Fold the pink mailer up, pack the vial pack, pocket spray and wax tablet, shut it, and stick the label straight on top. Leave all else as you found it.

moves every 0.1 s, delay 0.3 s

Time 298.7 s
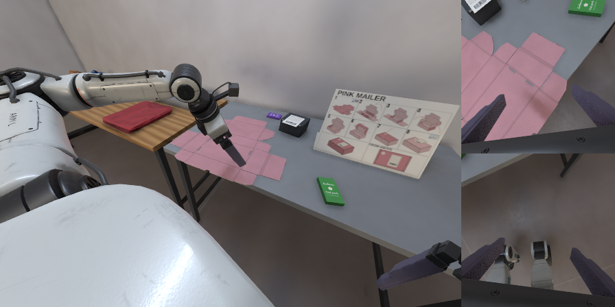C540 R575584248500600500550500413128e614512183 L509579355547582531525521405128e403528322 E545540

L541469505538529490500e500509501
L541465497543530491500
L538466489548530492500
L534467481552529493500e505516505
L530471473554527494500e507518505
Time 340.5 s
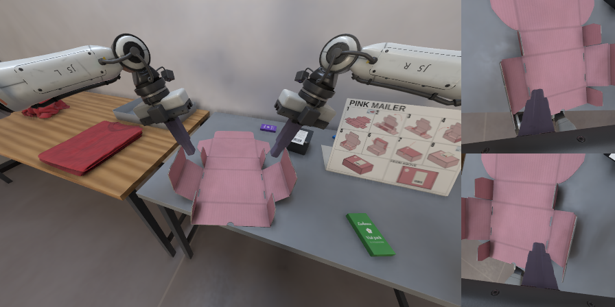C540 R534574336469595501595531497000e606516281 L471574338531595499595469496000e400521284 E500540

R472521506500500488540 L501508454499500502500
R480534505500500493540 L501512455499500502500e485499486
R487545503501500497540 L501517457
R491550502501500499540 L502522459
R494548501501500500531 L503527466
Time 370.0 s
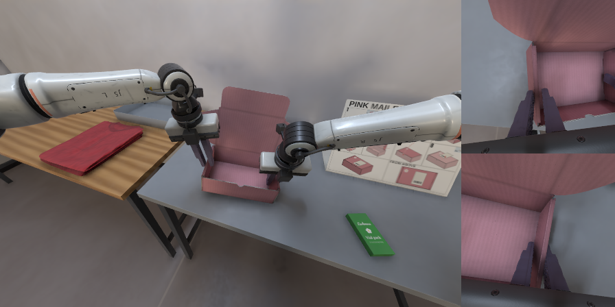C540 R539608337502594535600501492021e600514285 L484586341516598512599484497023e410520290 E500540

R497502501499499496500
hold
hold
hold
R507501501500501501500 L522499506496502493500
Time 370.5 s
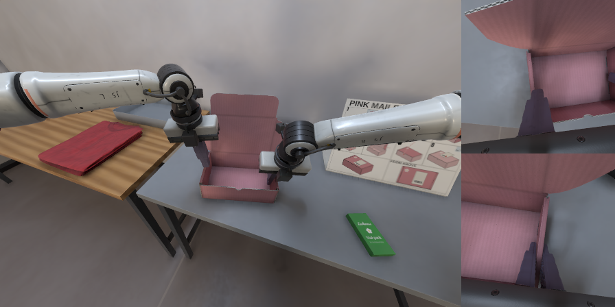C540 R538608337501594535600501493008e599514285 L481587339512598516599489496000e409519289 E500540

R513501502500502501500 L545498511493503487500
R516502503500503501500 L554497513492503485500
R514502502 L553497513492504484500
R509502501 L552497511493504485500
R504502501499501500500 L551498509495502488500
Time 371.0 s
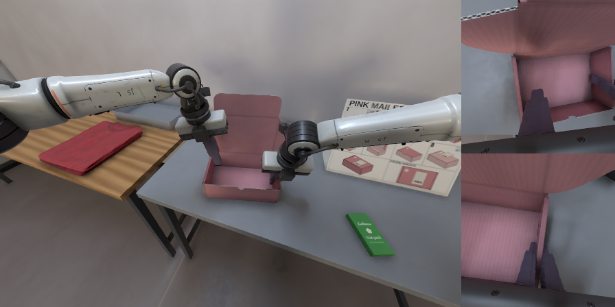C540 R541608338502594535600501491008e601514284 L494587342525596508597475495000e414523292 E500540

R502502500 L551500505497501492500
L551503500
L550505498
L547507497
L532515498
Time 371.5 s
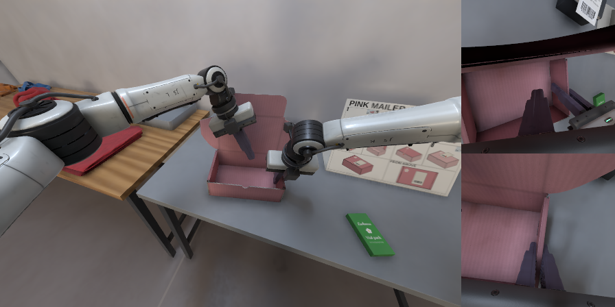C540 R544608338503594535599501489008e603514283 L525586346545589496589455494000e439531298 E500540

L516520499
L505514501
hold
L500501500
hold
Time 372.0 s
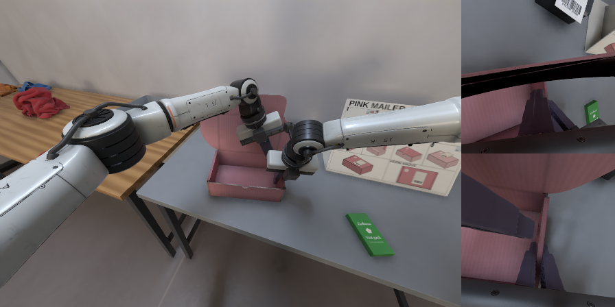C540 R544608338503594535599501489008e603514283 L540592345545589497589455494000e453534297 E500540

R501502500500500501507 L500502500
L499511501
L497520501
L496516501
L495506500e494500501
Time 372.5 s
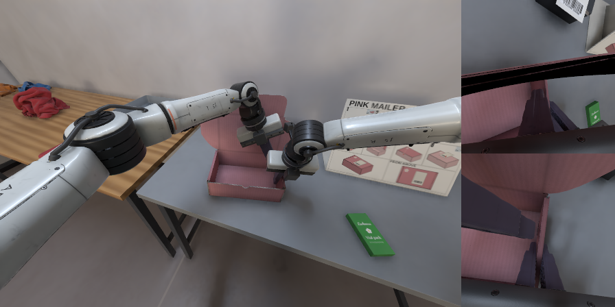C540 R544608338502594535599501490008e603514283 L540594345545589497589455494000e453535297 E500540

L495501501e495496501
L495500501
L495500500
R501501500499500500507 L495500500
hold
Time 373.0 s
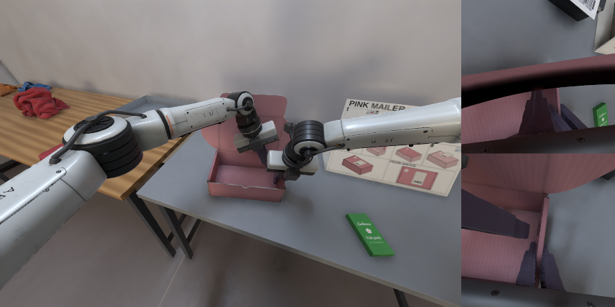C540 R544608338502594535599501490009e603515283 L537599345545589497589455494000e450537298 E500540

hold
L500501500
hold
hold
hold
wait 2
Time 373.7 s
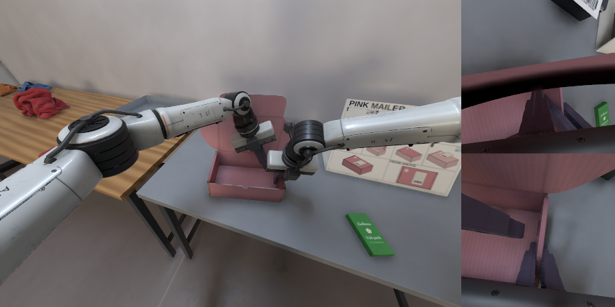C540 R544608338503594534599501490009e603515283 L535599345545589497589455494000e448537298 E500540

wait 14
L500481501500502500500
R499501499 L499465502500503501500
R492501498 L499471500
R483501496 L499488497500501501500
R477502496500500501500 L500498496
R477502495 L501505496
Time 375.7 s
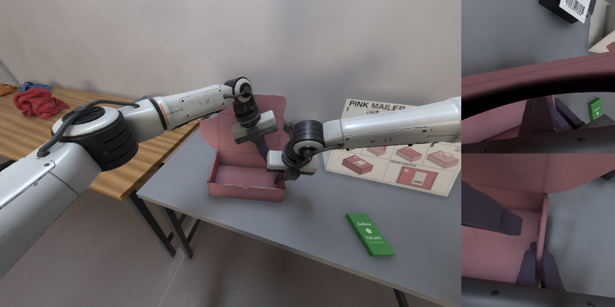C540 R543608338503594534599501489009e603514283 L535590346544590496589455492000e449533298 E500540

R485503497 L502513497
R494505499 L502518499
R498505500 L502513500
hold
hold
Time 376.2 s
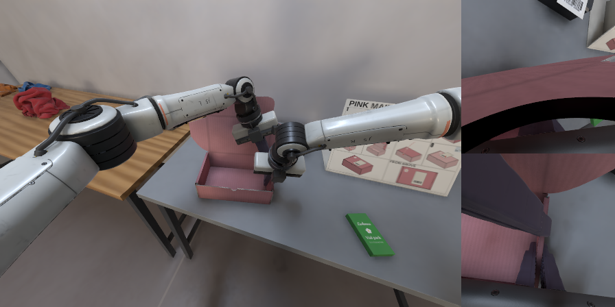C540 R535608336503594535599500489009e596514287 L536592344544590496589456491000e449534298 E500540

L499519500
L497529500
L495530501
R498503500499500501507 L493529501
L491528501
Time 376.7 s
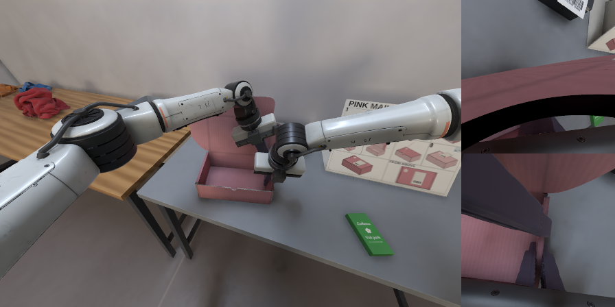C540 R535608337503594535599501489009e596515288 L536593344546589496588454491000e449534299 E500540

L489528501
L487528501
L486528502
R498502500 L485528502
hold
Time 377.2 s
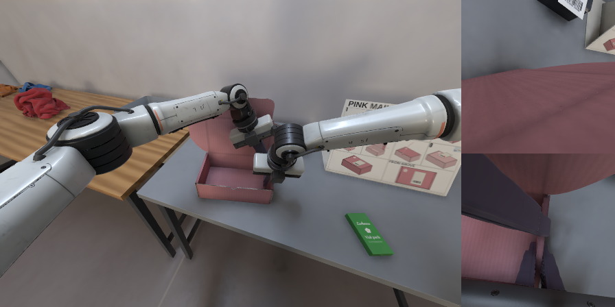C540 R534609337504594535599500489010e595515288 L535593344549587496587451491000e446536299 E500540

hold
R498502500500500501490 L491509501
L492493501500500509500
L481485502501500511500
R501502500 L467481501502501513500
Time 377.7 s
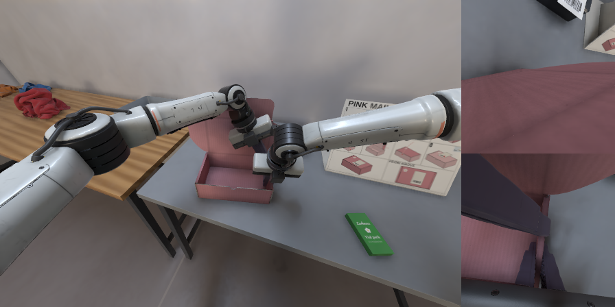C540 R534609337503594535599500489010e595515288 L535593344549587496586450491000e444536299 E500540

L453490502501501516500
L449495503501500517500
L447497503502500518500
L446498503502500519500
L446501503502500522500e498484497
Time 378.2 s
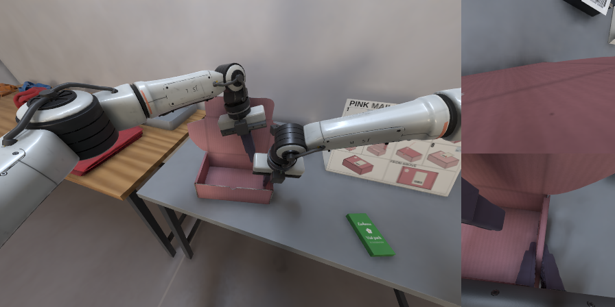C540 R534609336503594535599501489009e596515287 L518587344528596497596472490000e443527298 E500540

L446503503502500524500e503485497
L447505503502501525500
L450507503502501524500
L468515502501500516500
L486522501
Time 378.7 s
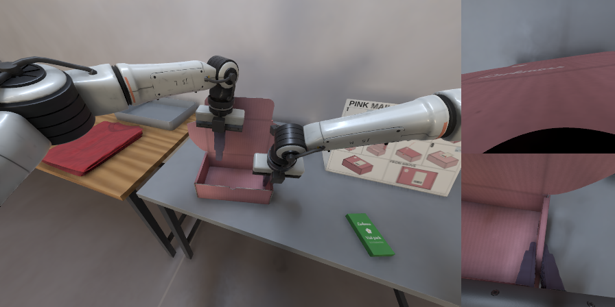C540 R534609336503594535599501489009e596515287 L488587346488599501599512490000e439519296 E500540

L496517500
hold
hold
L501516500
L502524500500500500500
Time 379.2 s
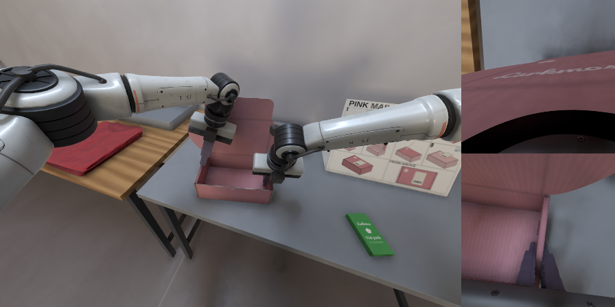C540 R534609336503594535599501489009e595515288 L476593347470595503595530490000e440520297 E500540

L503525500
L503525500
L503525499
L504525499
hold
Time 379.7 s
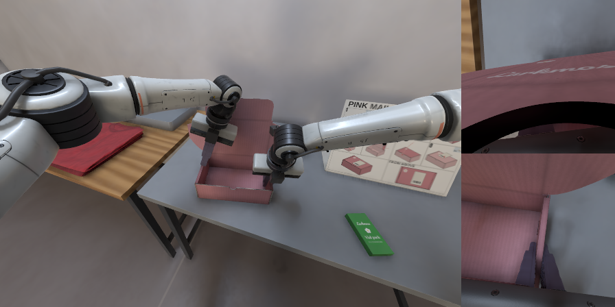C540 R534609337503594535599501489009e595515288 L477594348468595504594532491000e441521298 E500540

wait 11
R500502502
hold
hold
hold
hold
hold
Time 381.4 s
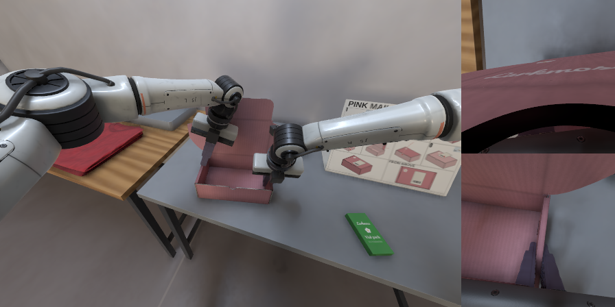C540 R534609337503594535599500489009e595515288 L477594347467594504594534491000e442521297 E500540

hold
hold
R500502502500500500523
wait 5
R500500502 L504523499
R499483496499500501500 L503506499
R499463488499500501540 L499487498
R501454484499502500540 L489477488500499494500
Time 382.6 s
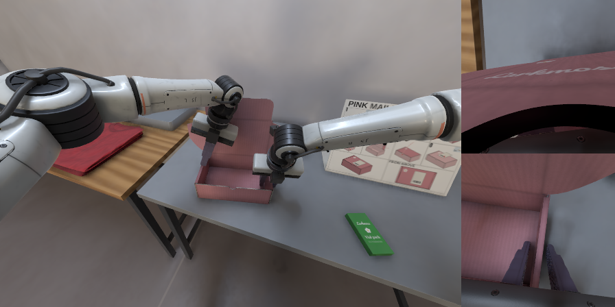C540 R534609337503594535599500489032e595515288 L477594347467594504594534491000e442521298 E500540

R504456482500506500540 L477477476502498492500
R514474484500519501540e505482488 L469485469501498491500
R526493484499533502540e503489492 L467489468501497491500
R533503483499541503533e506495493 L468489467501497491500
R535505483499543503500e509498493 L467489466500497491500
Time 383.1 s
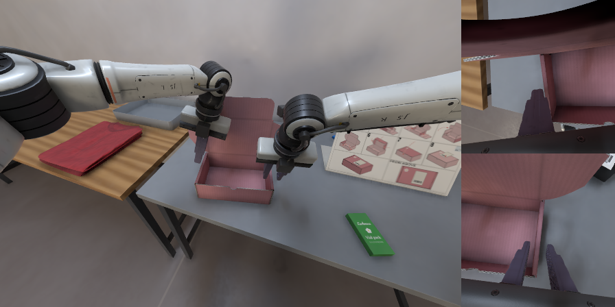C540 R535590330504594534599502485032e600506281 L472586341473596504596527492000e429515294 E500540

R535505483499543503500e509499493 L467488466500497491500
R534505482500543503500 L467489467500498492500
R533505481500543504500 L467489467500498492500
R533505482500543504500 L468489468500497492500
R532504482500543503500e516503487 L479493479500498495500
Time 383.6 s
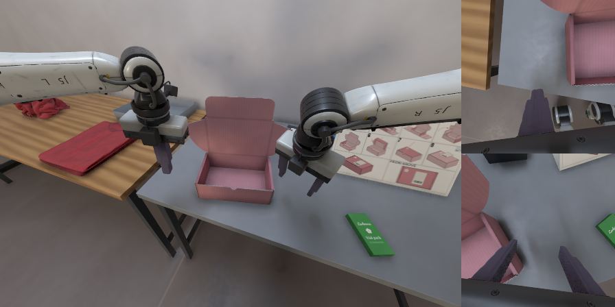C540 R552590320520595524563506423082e604503276 L453580323490599506599510497000e396512279 E500540

R531504481499543503500 L493498492
R531505482499543503500e524516484
R531506482500543503500
R530505482500543503500
R529504482500543503500e526523474
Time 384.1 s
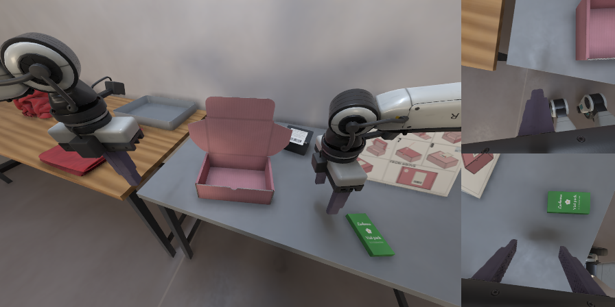C540 R570592310525597504485508401082e614505269 L441576310501600508600499500000e379517262 E500540

R529504483500542503500
R530504483499542503500
R529504484499543503500
R527504485500541503500
R517503490500526502500
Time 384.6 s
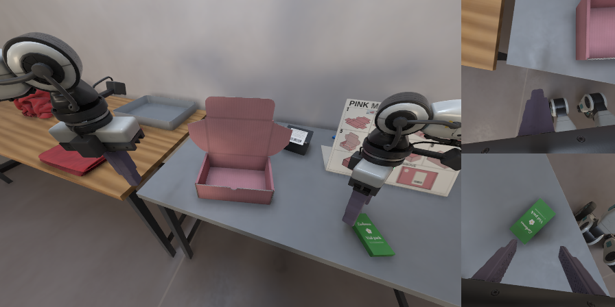C540 R586594300514598487417504445082e629517255 L441575310501600507600499500000e379516263 E500540

R506501497
hold
hold
R500519499500500500494
R500537498
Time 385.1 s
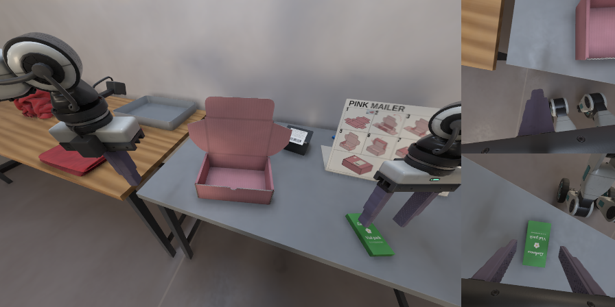C540 R597596294499598483400499498082e636526241 L441575310501600507600499500000e379516263 E500540

R500539499
R500530500e500512504
R500517500
hold
hold
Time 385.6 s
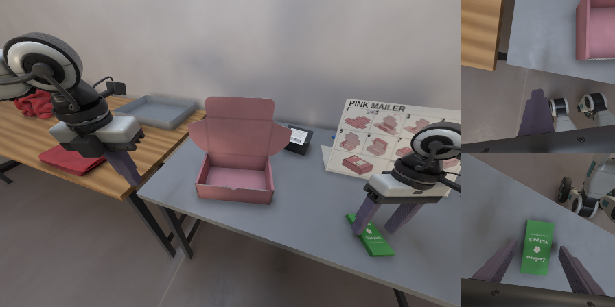C540 R597609294500598482400499498076e636530243 L441575310500600507600500500000e379516263 E500540

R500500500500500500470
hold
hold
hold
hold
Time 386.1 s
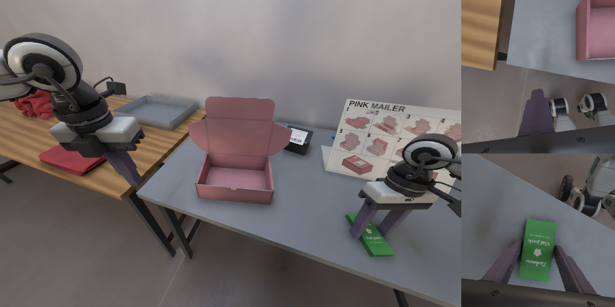C540 R597612294500598482400499498056e636531243 L441576310500600507600500500000e379516263 E500540

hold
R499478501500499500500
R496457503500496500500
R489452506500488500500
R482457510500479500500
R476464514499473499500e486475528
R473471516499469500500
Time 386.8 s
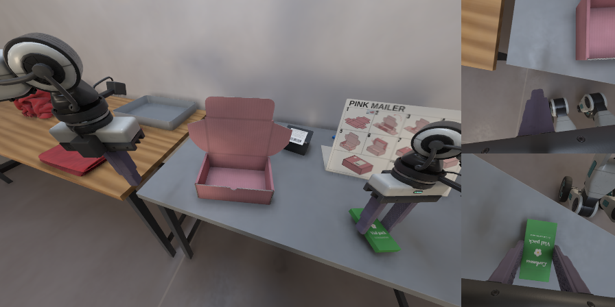C540 R597603294500599483400499495054e636530242 L441576310500600507600500500000e379516263 E500540

R469482519500465500500
R466492521500462500500
R464498522501460500500
R462499523501459501500e474488530
R462500523500458501500
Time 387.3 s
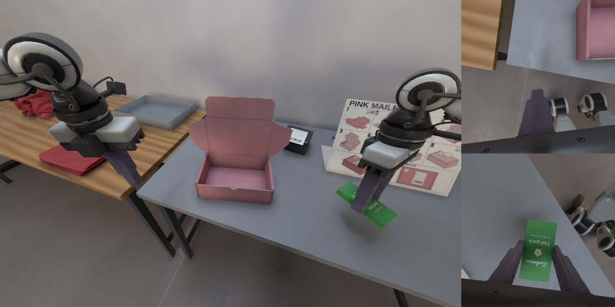C540 R583585302509598485417499445054e628518257 L441575310500600507600500500000e379516263 E500540

R462500523500458501500
R462500523501459501500
R462499523501459501500
R461500523501458501500e473498520
R460500523500458501500e473498518
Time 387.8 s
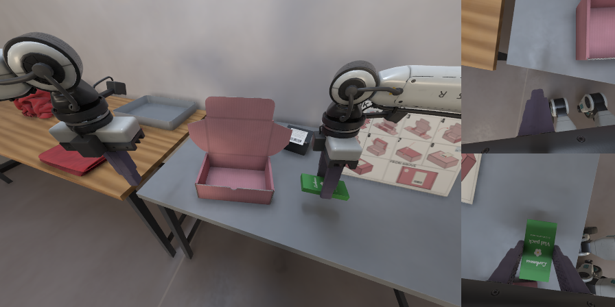C540 R562584314517598496481499402054e613513274 L441575310500600507600500500000e379516263 E500540

R460500524501458501500e474501516
R461500523501458500500
R460500523501458500500
R460502522501458501500
R460505522501458501500
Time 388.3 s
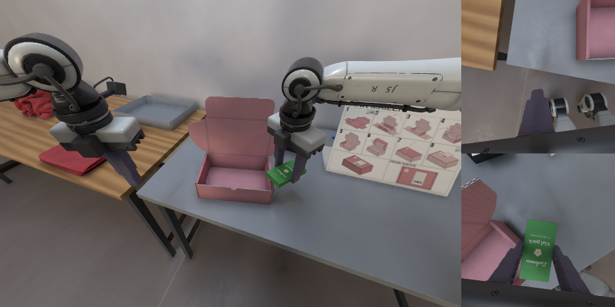C540 R541584327514599509557500418054e597513285 L441576310500600507600500500000e379516263 E500540

R462506520501461500500
R476504512501476500500
R493502504
hold
R501500500
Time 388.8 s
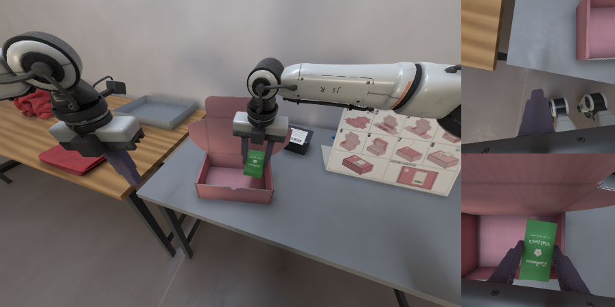C540 R519586339503599517598500483054e583517293 L441575310500600507600500500000e379516263 E500540

R500503500
R500520500
R501537500e499514504
R501545499
R500543499
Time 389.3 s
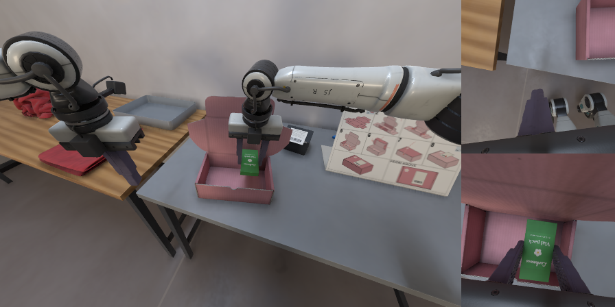C540 R517588340501598518599501489054e582519294 L441575310500600507600500500000e379516263 E500540

R500534500
R500523500500500500515
R500512500
hold
hold
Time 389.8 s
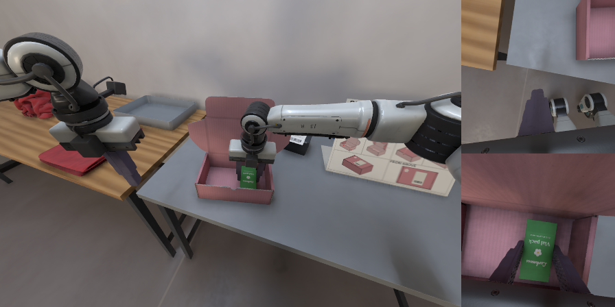C540 R517608340502598517599500489054e582528295 L441576310500600507600500500000e379516263 E500540

hold
hold
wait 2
R500498500 L500498500
R500493500e500492500 L500493500e500491500
R500486500e500485500 L500486500e500484500
